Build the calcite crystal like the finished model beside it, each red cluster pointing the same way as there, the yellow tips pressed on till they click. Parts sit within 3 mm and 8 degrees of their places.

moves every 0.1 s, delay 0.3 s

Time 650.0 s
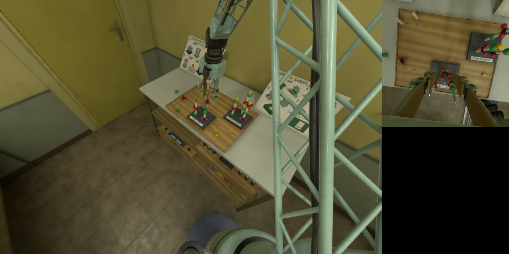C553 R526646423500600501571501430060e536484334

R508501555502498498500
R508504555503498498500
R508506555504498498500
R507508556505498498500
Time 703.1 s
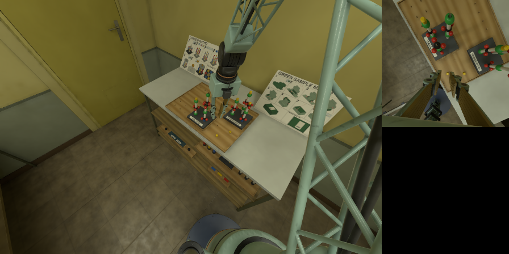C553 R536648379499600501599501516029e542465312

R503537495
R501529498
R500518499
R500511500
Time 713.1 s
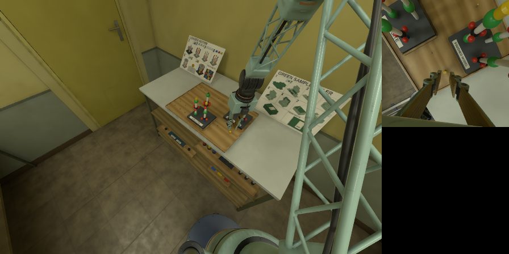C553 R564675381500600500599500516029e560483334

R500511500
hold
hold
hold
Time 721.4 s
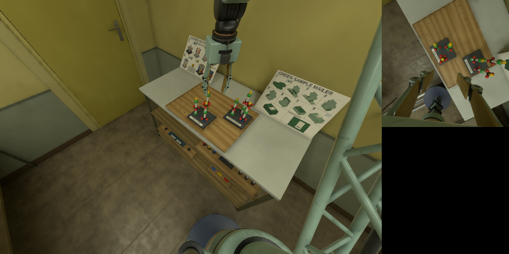C553 R528612392500600500599500516080e540456298

hold
hold
hold
hold
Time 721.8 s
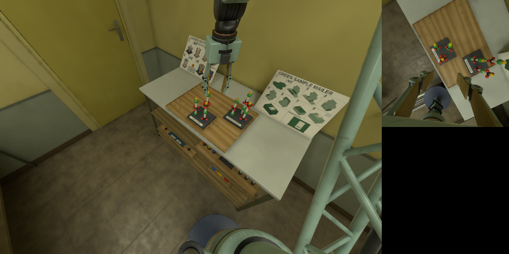C553 R528612392500600500599500516080e540456298

hold
hold
hold
hold
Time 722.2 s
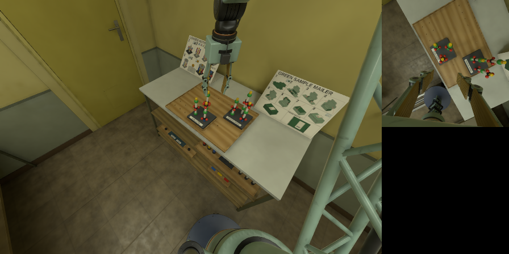C553 R528612392500600500599500516080e540456298

done
